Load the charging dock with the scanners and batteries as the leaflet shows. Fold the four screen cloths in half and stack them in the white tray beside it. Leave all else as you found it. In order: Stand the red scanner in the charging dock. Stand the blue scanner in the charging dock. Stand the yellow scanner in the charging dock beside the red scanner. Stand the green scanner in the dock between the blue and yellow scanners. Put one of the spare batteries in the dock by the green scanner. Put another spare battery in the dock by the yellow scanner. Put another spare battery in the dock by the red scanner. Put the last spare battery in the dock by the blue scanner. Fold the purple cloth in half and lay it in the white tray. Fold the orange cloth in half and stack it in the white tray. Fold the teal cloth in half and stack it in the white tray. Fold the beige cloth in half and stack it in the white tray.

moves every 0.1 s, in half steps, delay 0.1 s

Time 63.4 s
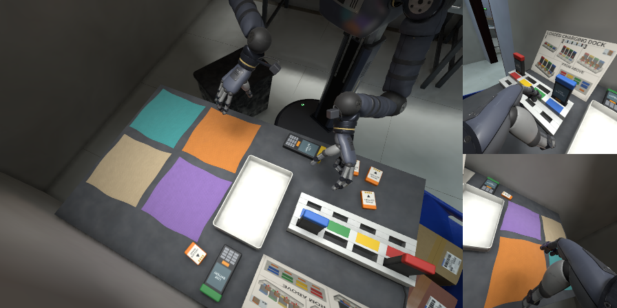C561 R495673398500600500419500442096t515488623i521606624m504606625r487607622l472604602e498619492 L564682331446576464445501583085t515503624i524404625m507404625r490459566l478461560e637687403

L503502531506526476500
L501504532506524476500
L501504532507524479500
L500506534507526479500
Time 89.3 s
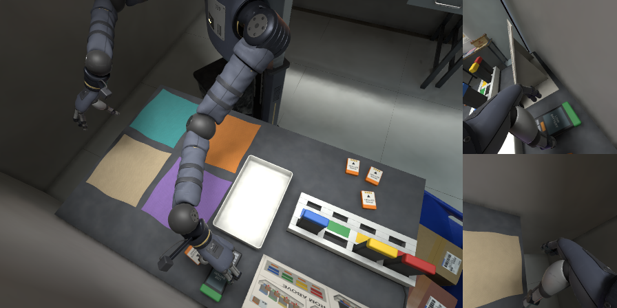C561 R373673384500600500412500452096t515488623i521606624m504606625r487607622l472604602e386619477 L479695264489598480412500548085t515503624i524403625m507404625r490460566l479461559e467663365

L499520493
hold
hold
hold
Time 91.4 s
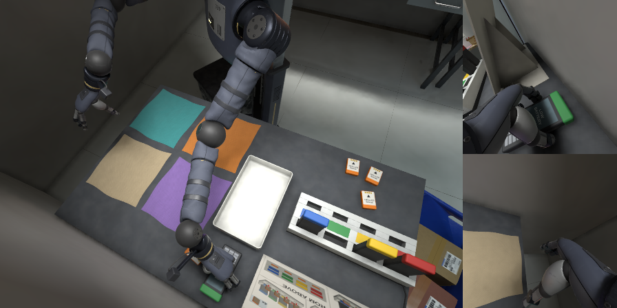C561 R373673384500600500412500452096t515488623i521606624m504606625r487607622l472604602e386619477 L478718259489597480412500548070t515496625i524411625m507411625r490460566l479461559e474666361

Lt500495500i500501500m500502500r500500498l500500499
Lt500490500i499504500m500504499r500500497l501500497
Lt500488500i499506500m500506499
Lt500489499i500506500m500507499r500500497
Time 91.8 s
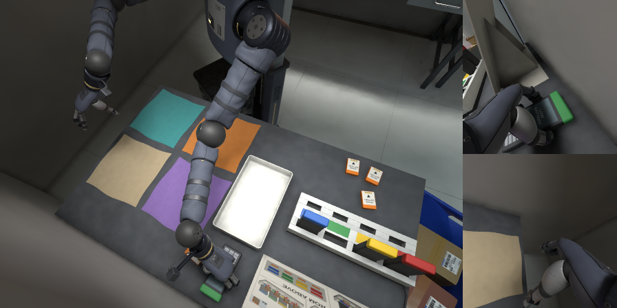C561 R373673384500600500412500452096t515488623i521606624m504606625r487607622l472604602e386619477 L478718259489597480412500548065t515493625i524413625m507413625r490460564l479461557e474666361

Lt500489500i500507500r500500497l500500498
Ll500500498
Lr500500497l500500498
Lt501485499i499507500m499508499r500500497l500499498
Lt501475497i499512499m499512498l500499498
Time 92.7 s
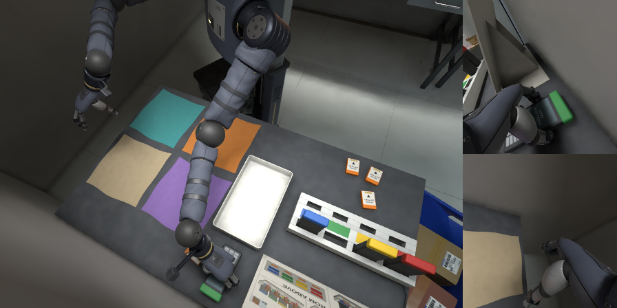C561 R373673384500600500412500452096t515488623i521606624m504606625r487607622l472604602e386619477 L478715259489597480412500547063t515491625i524414625m506414625r490459558l478459552e474666361

L506404515500494500500t501476497i499513499m500513498
L514402524t501477497i499512499m500512498r500499499e465482518
L522410535t501479497i500511499m500511498r500499499
L531420544t501480498i500510500m500510498
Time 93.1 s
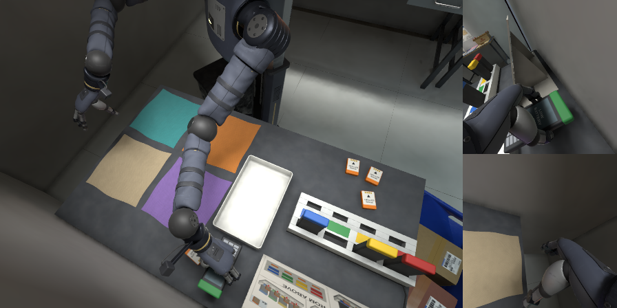C561 R373673384500600500412500452096t515488623i521606624m504606625r487607622l472604602e386619477 L480696263489597480410500544063t515492625i523415625m506414625r490459557l478458551e468662364

L538426552t501481498i500509500r500498499
L544432558t500482499i499508500m500509499
L550438559t500483499m500508499
L559444555498500499500t500484499
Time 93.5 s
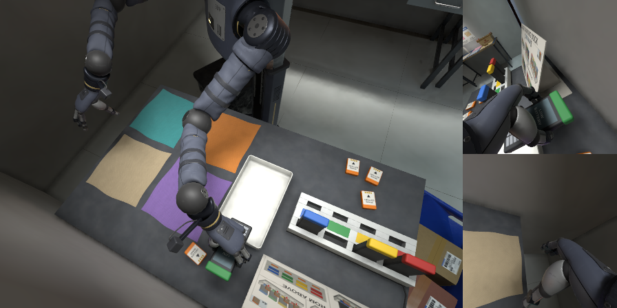C561 R373673384500600500412500452096t515488623i521606624m504606625r487607622l472604602e386619477 L489680274489597479410500544063t515492624i524414625m506414625r490457556l478458551e463662370

L569452549497500501500t501482499m500509499e513518509
L579462534497500501500e534528491
L591470517495500502500t502481498i500509499m500510498e538522475
L597476505495500502500t502480498i500509500e536512467
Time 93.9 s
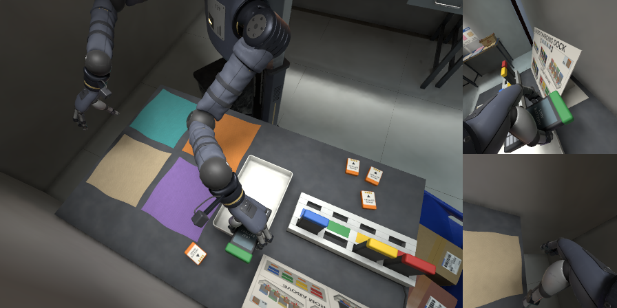C561 R372673384500600500412500452096t515488623i521606624m504606625r487607622l472604602e386619477 L504671283489597477410500545063t515492624i523414625m506414626r490457556l478458551e466666372

L598480499496500503500
L595480497496500503500t501481498
L595480497494498503500
L598478496486498504500
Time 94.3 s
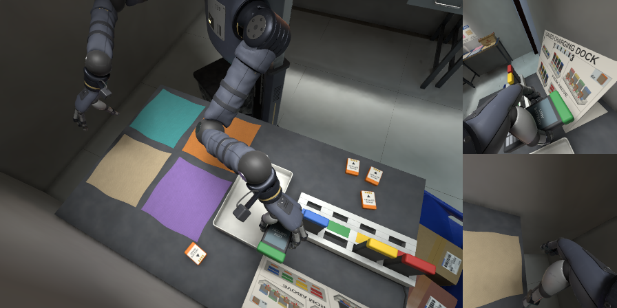C561 R373673384500600500412500452096t515488623i521606624m504606625r487607622l472604602e386619477 L524667282486596474410499545063t515492624i524414625m507414625r490457556l478458551e473667364

L598478496480500507500
L598478496479500509500
L597478494478500511500t501482499m500509499
L595478493475500512500
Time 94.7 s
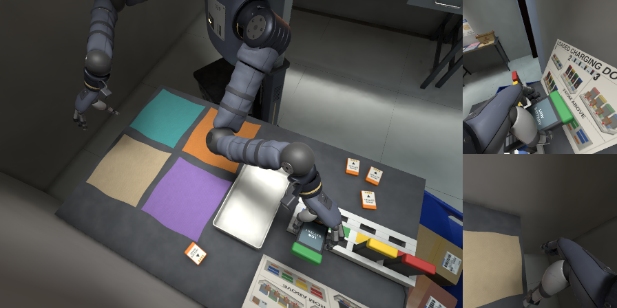C561 R373673384500600500412500452096t515488623i521606624m504606625r487607622l472604602e386619477 L542663281482591463410500544063t515492624i524414625m507414625r490457556l478458551e482666355

L591480495473498512500e554492463
L572484503473498512500
L547488510470500513500t502481498m499510498
L529492514470500513500t502480498
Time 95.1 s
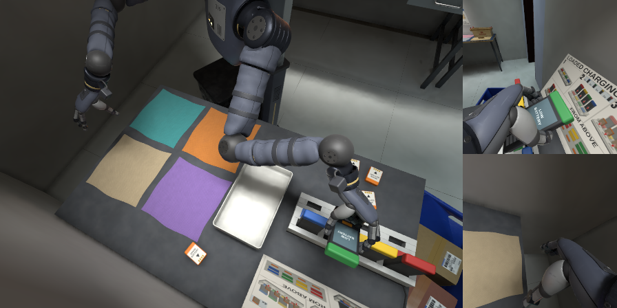C561 R373673384500600500412500452096t515488623i521606624m504606625r487607622l472604602e386619477 L562659279472579445410500544063t515492624i524414625m507414626r490457556l478458551e493665348

L522494514470498513500
L517496514469498515500
L514498512469500515500t502481498
L514498512471500516500
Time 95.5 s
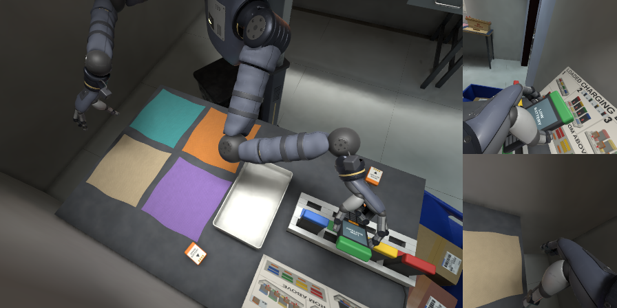C561 R373673384500600500412500452096t515488623i521606624m504606625r487607622l472604602e386619477 L566657281465561429410500544063t515492624i524414625m506414625r490457556l478458551e493664347

L512498511471500516500
L512498511470500513500
L509500512470500513500
L508502511469500515500t502482499m500509499
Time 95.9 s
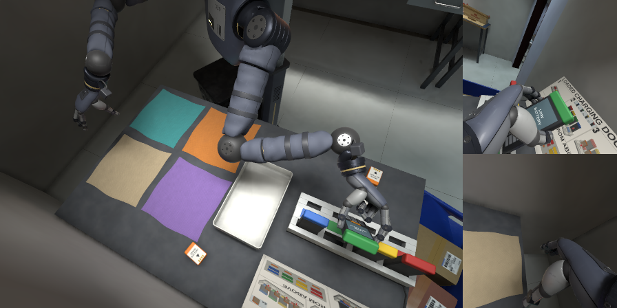C561 R373673384500600500412500452096t515488623i521606624m504606625r487607622l472604602e386619477 L568657283459540418410500544063t515492624i524414625m506414625r490457556l478458551e492664347

L508504511469500515500t502483499
L507506513471500516500i499508500
L506510515471500516500t502482499
L508516515469500515500i499509500
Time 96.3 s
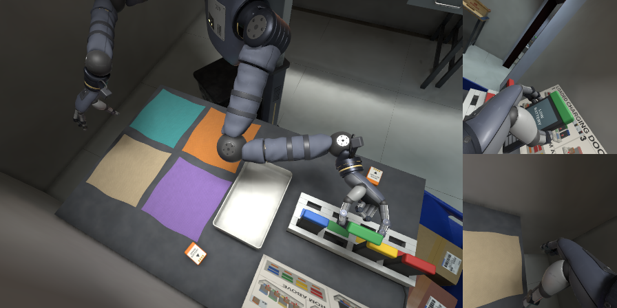C561 R373673384500600500412500452096t515488623i521606624m504606625r487607622l472604602e386619477 L570657285456516412410500544063t515492624i523414626m506414625r490457556l478458551e491664347

L508524515469500515500
L507532513472500514500t502480498m500510498
L504538509472500514500t502479498i500510499
L502550508474500513500e507506504
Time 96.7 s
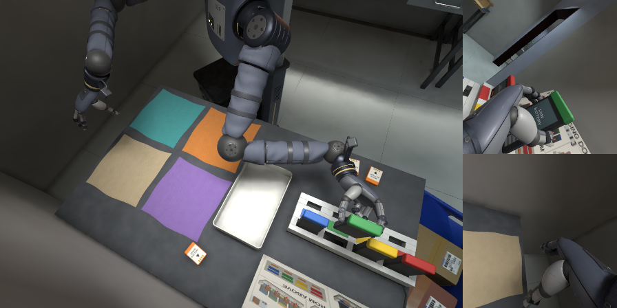C561 R373673384500600500412500452096t515488623i521606624m504606625r487607622l472604602e386619477 L571662288456491411410500545063t515492624i523414626m506414625r490457556l478458551e492665348

L502558505479498509500e509520516
L501556503488500505500t502480499i499509500e510536533
L499546502t502481499m500509499e507538538
L499524502t502482499i500508500e504522523
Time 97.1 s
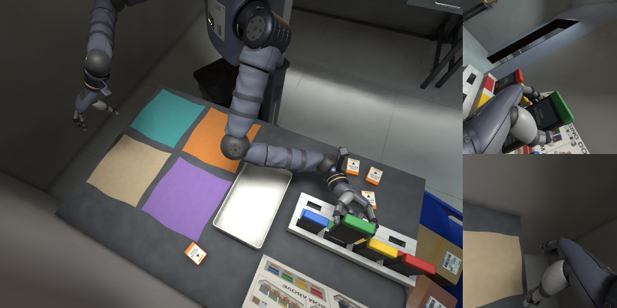C561 R373673384500600500412500452096t515488623i521606624m504606625r487607622l472604602e386619477 L572673289456477413411500545063t515492624i523415625m506415625r490457556l478458551e494670352

Lt502481499e500508509
L500498500t502479498i500509499m500510498
Li499510499
L500500500
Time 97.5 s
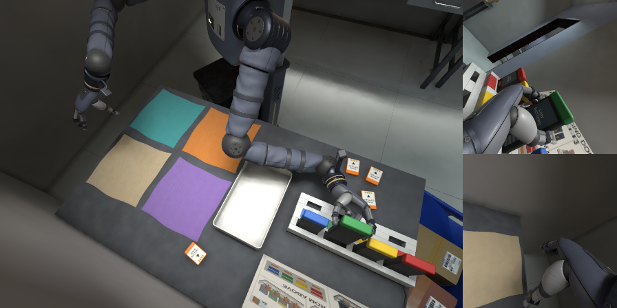C561 R373673384500600500412500452096t515488623i521606624m504606625r487607622l472604602e386619477 L572675289456477413411500545063t515492624i524415625m506415625r490457556l478458551e494673355

L500508500i499509500
L501516498500498500500t502481499m500509499e503514515
L501526498e505524528
L501530498e510528533
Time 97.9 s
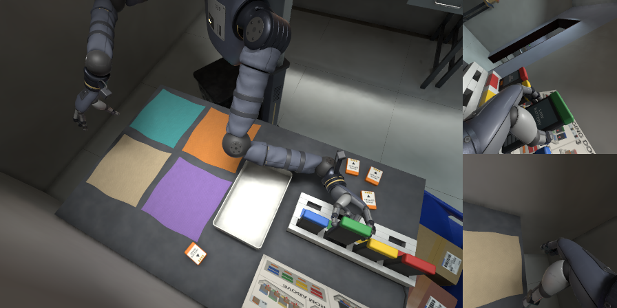C561 R373673384500600500412500452096t515488623i521606624m504606625r487607622l472604602e386619477 L572678288457478413410500544063t515493624i523415625m506415625r490457556l478458551e495674357

L501526498t503479498i500509500e510524528
L501518498e507516520
Le503508511
L500502500
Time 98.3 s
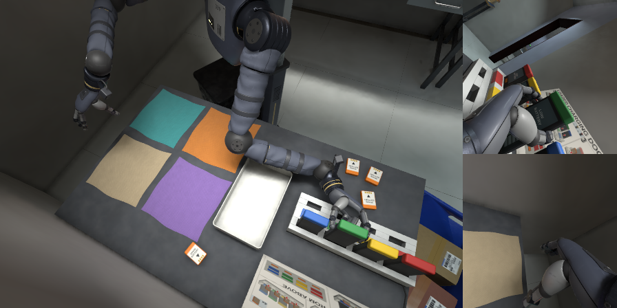C561 R373673384500600500412500452096t515488623i521606624m504606625r487607622l472604602e386619477 L572683288457478412410500544063t515492624i523415626m506415625r490457556l478458551e496679362

hold
hold
L503498504
L503500504e504510514
